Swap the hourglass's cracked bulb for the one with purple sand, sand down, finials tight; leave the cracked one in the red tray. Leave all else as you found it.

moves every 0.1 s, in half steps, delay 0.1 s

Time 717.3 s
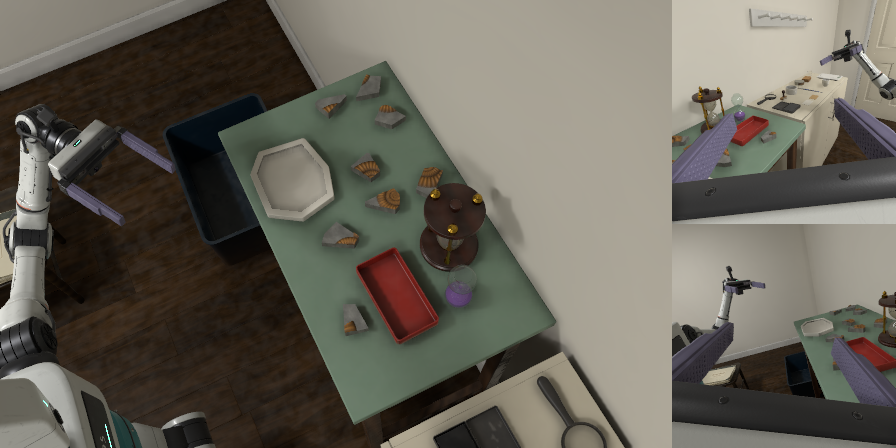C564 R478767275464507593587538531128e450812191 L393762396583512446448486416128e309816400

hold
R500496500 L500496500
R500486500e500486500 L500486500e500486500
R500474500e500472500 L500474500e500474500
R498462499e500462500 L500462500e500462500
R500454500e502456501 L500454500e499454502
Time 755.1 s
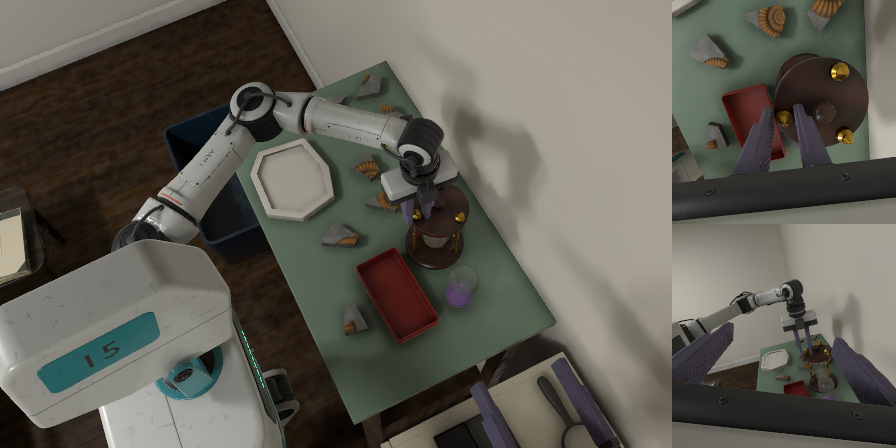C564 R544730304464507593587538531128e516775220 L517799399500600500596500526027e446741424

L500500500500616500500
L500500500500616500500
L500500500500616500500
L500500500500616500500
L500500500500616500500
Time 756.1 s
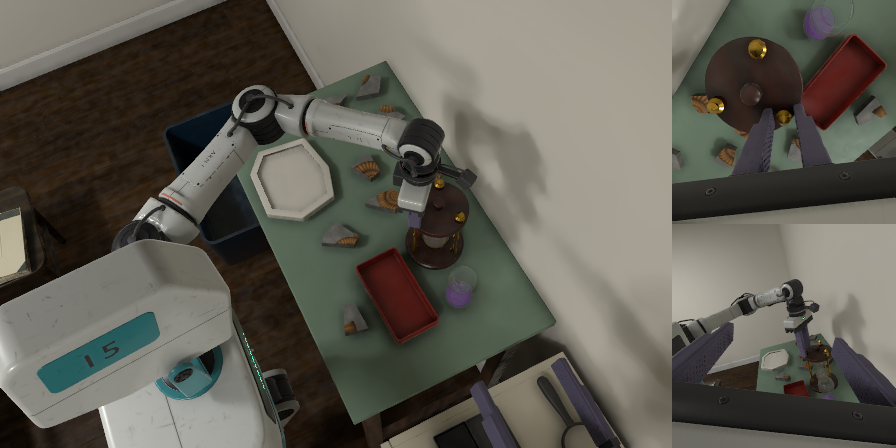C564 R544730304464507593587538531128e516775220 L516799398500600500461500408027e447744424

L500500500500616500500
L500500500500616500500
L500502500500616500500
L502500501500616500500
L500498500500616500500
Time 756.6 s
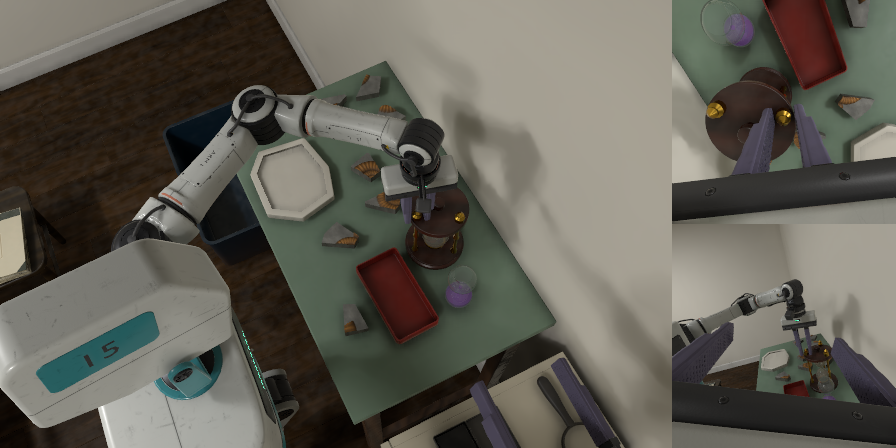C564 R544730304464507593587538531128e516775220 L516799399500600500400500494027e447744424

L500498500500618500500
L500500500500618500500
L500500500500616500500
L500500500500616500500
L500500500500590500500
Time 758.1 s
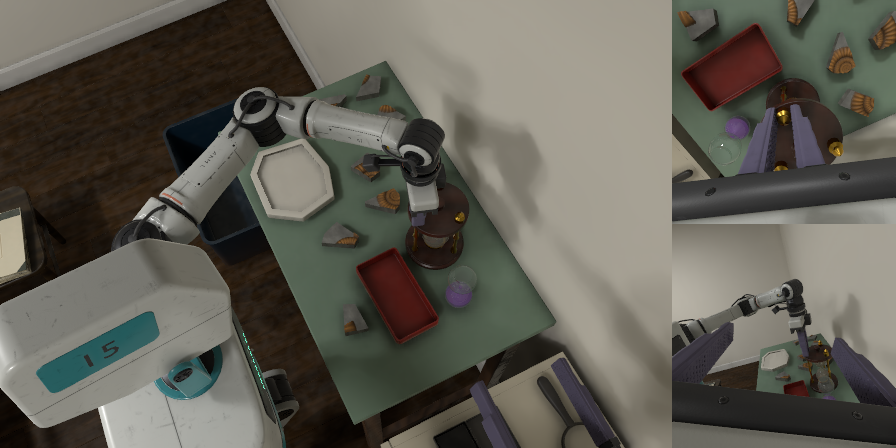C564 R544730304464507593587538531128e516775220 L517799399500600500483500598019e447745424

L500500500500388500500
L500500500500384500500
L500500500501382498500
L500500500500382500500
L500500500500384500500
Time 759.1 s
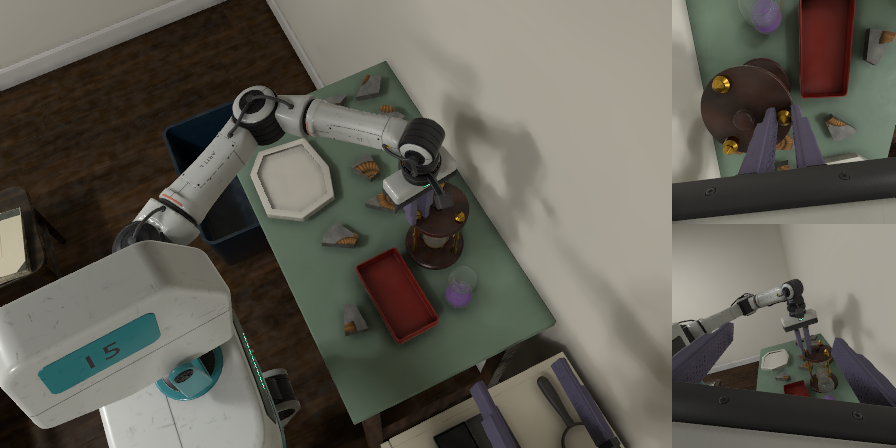C564 R544730304464507593587538531128e517775220 L517798398500600500422500437019e447744424

L500502500500382500500
L500502500500382500500e497490501
L500502500500384500500
L500502500500384500500
L500502500500384500500
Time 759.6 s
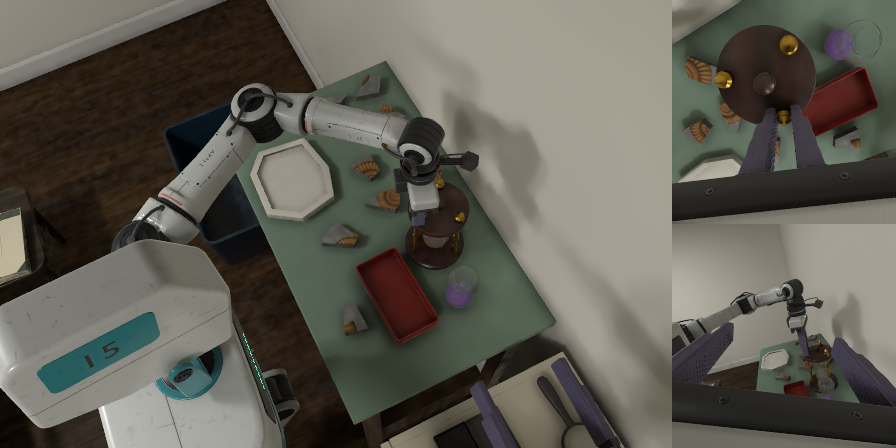C564 R544730304464507593587538531128e516775220 L517798398500600500533500406019e447742424

L500502500500384500500
L500502500500382500500
L500502500500382500500
L500502500500384500500
L500502500500384500500
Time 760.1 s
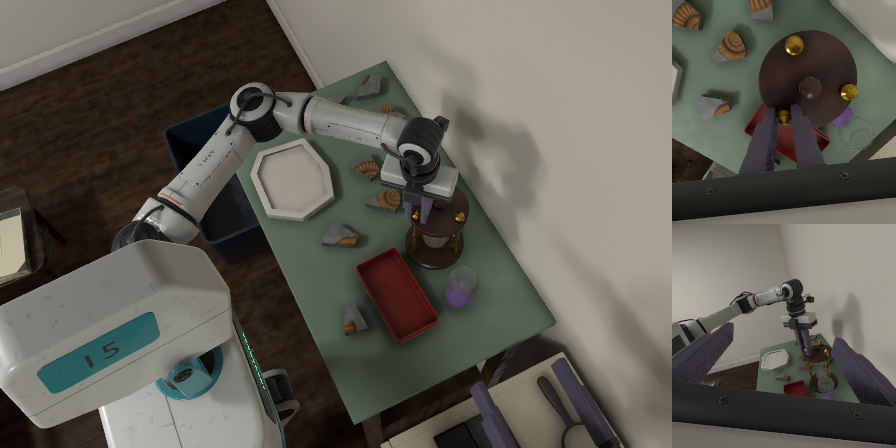C564 R544730304464507593587538531128e516775220 L517798399500600500598500478019e446742424

L500502500500384500500
L500502500500392500500e498490499
L500502500500432500500
hold
hold
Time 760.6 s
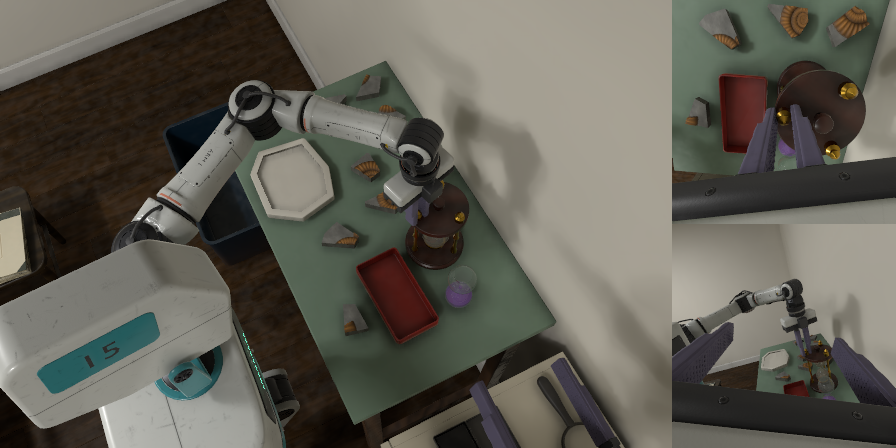C564 R544730304464507593587538531128e516775220 L517798398500600500574500567019e446740424

L500502500500500500500
hold
L500502500500500500510
L500502500500500500508
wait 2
L500500500500508500500
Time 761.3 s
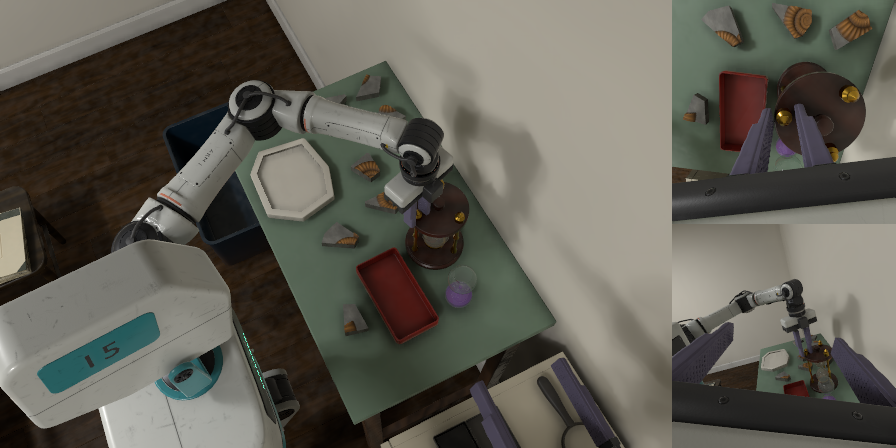C564 R544730304464507593587538531128e516775220 L517799398500600500573500568029e446740424

L500500500500550500500
L500500500500594500500
L500498500500614500500
L500498500500616500500
L500500500500616500500
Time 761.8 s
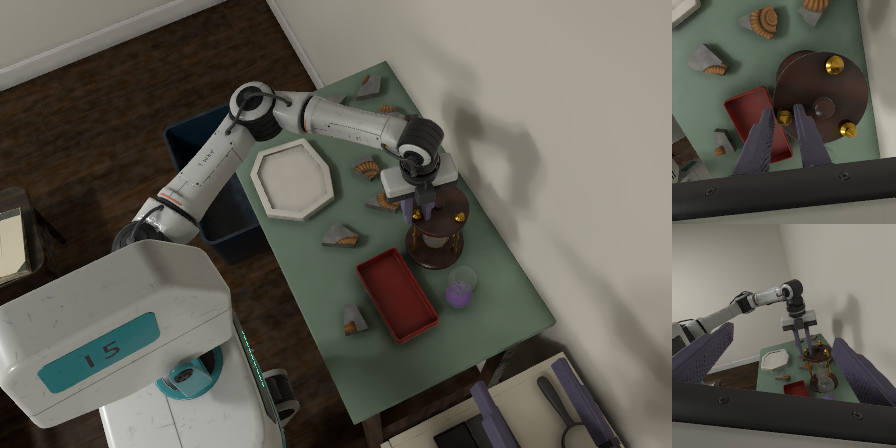C564 R544730304464507593587538531128e516775220 L517798398500600500600500504027e446742424

L500500500500616500500
L500500500500616500500
L500500500500618500500
L500500500500618500500
L500500500500616500500
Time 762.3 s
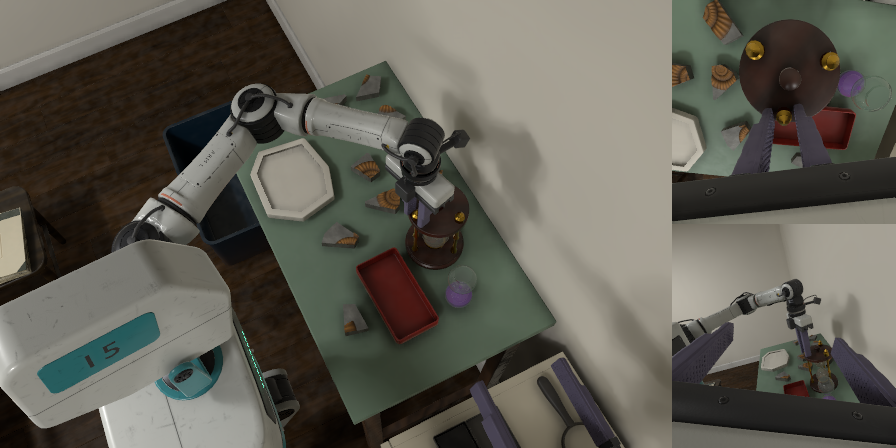C564 R544730304464507593587538531128e516775220 L516799398500600500557500418027e447743424

L500500500500616500500
L500500500500616500500
L500500500500616500500e497496501
L500500500500616500500
L500500500500616500500
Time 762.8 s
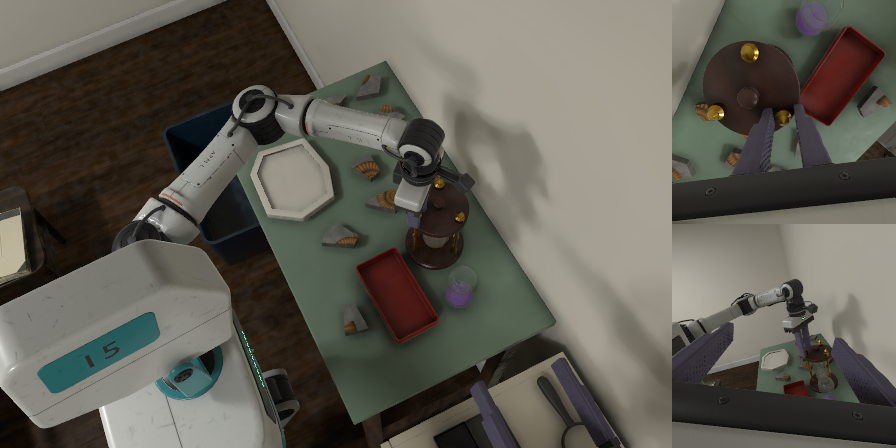C564 R544730304464507593587538531128e516775220 L516799398500600501442500419027e447743424

L500500500499616502500
L499500502499616502500
L500500500500618500500
L500500500500618500500
L502500501500616500500
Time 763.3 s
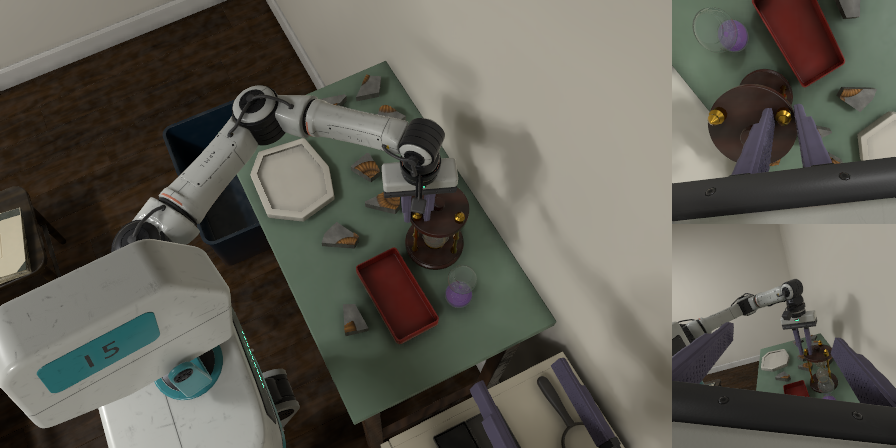C564 R544730304464507593587538531128e516775220 L516799398500600500400500506027e447744424

L502500501500616500500
L500500500500616500500
L498500499500616500500
L500500500500608500500
L500500500500568500500
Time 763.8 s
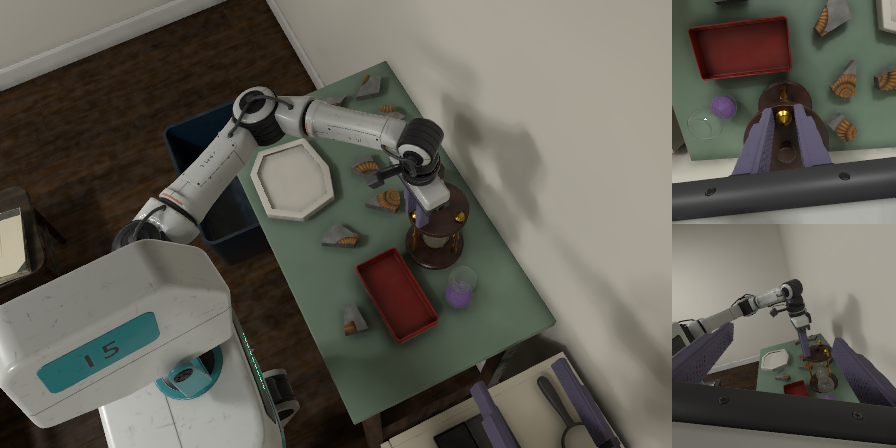C564 R544730304464507593587538531128e516775220 L517798399500600500461500592027e447745424

hold
hold
hold
L500500500500500500473
hold
hold
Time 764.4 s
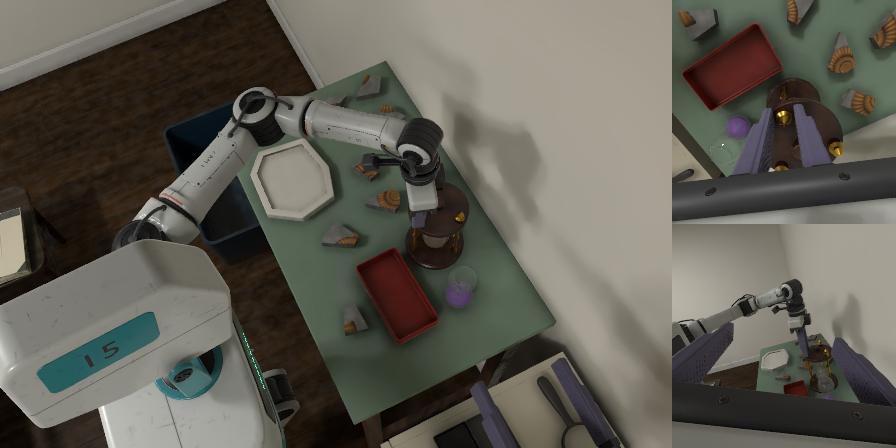C564 R544730304464507593587538531128e516775220 L517798399501600500490500600027e447745424

hold
hold
hold
L500500500500474500500
L500500500500426500500
L500500500500394500500e501488498
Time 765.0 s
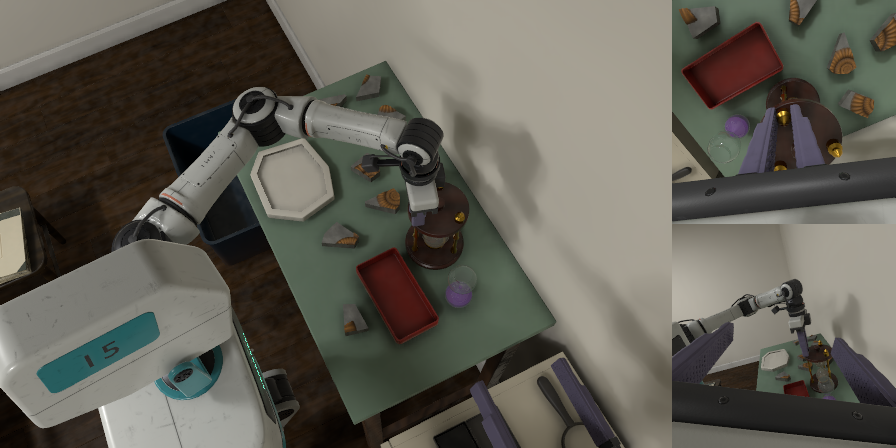C564 R544730304464507593587538531128e516775220 L517798398501600500482500598018e447745424

L500500500500384500500
L500500500500384500500
L500500500500384500500
L500500500500382500500
L500500500500382500500
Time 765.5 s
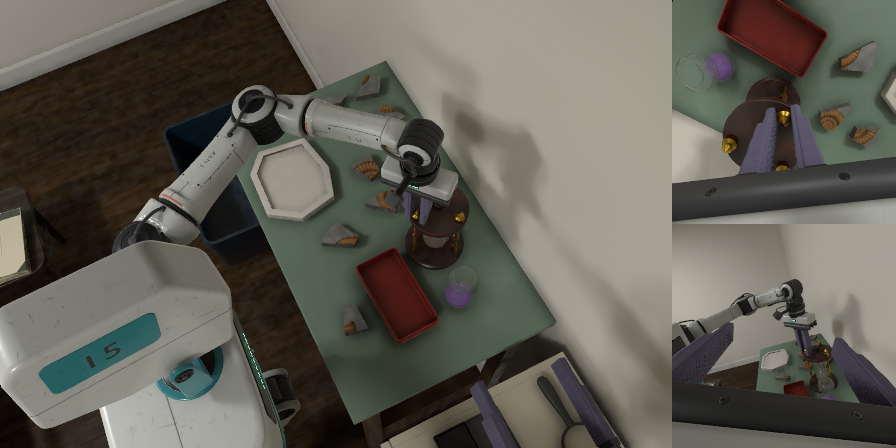C564 R544730304464507593587538531128e517775220 L517798398500600501405500532018e447744424

L500500500500384500500
L500500500500384500500
L500500500500384500500
L500500500500384500500
L500500500500384500500
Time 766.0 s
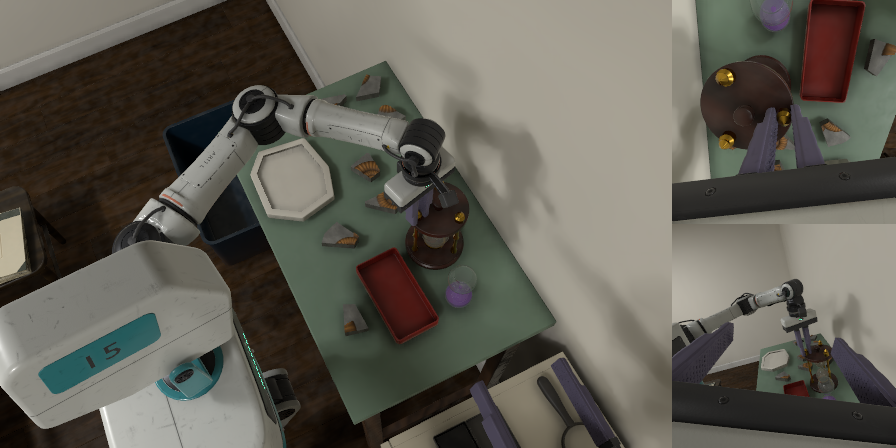C564 R544730304464507593587538531128e517775220 L517798398500600500430500429018e447744424

L500500500500384500500
L500500500500382500500
L498500499500382500500
L498500499500384500500e495490502
L500500500500384500500
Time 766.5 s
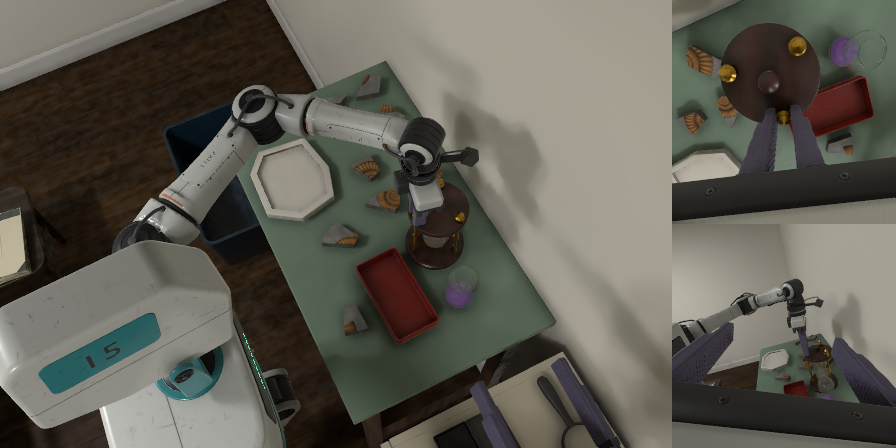C564 R544730304464507593587538531128e517775220 L517798399500600500534500406018e447743424

L500500500500384500500
L500500500500384500500
L500500500500384500500
L500500500500382500500
L500500500500382500500
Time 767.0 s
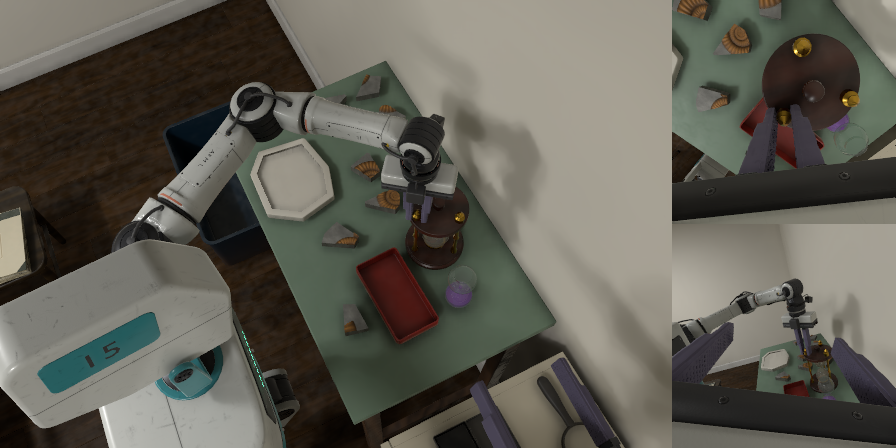C564 R544730304464507593587538531128e516775220 L517798399500600499599500488018e446742424

L500500500500384500500
L500500500500410500500
L500500500500458500500
L500502500500490500500
hold
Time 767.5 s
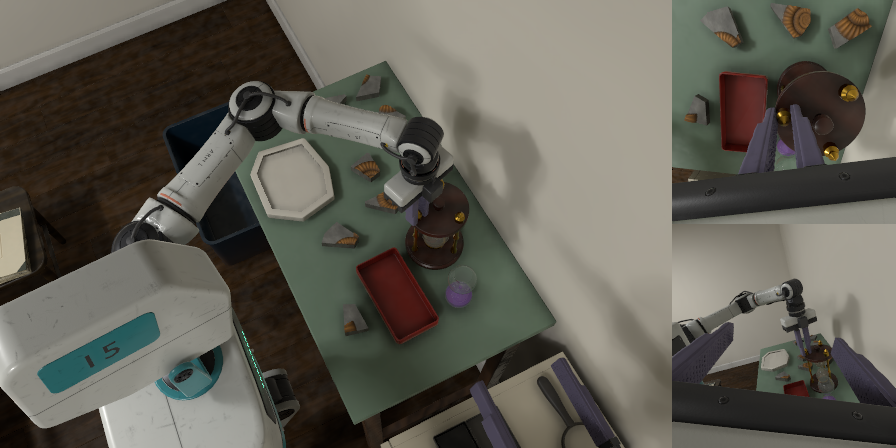C564 R544730304464507593587538531128e516775220 L517798399500600500574500567018e446741424

hold
L500500500500500500510
L500500500502500501509
hold
L500500500500500500500
L500500500500524500500
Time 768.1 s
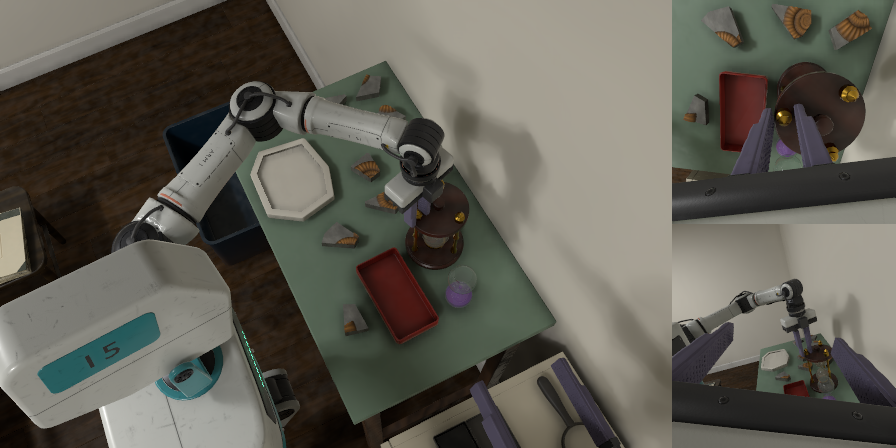C564 R544730304464507593587538531128e516775220 L517798398500600500574500568027e446741424

L500500500500568500500
L500500500500598500500
L500500500500608500500
L500500500500608500500
L500500500500608500500e500498500
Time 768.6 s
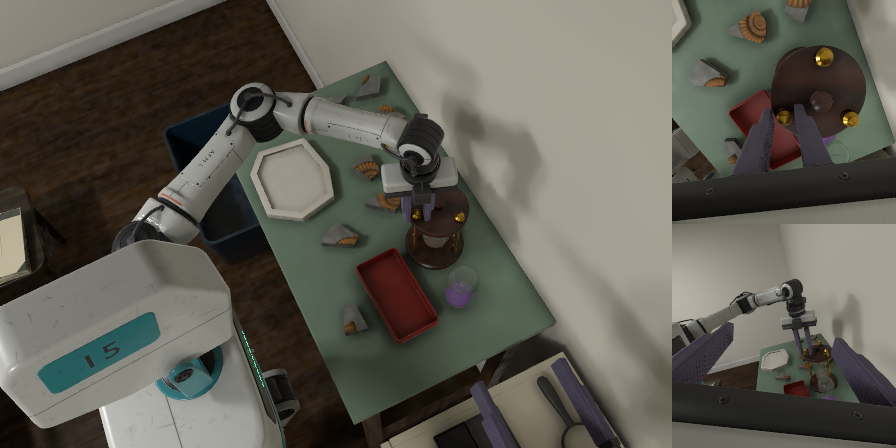C564 R544730304464507593587538531128e516775220 L516798399500600500600500499027e447742424

L500500500500608500500
L500500500500608500500
L500500500500608500500
L500500500500608500500
L500500500500608500500
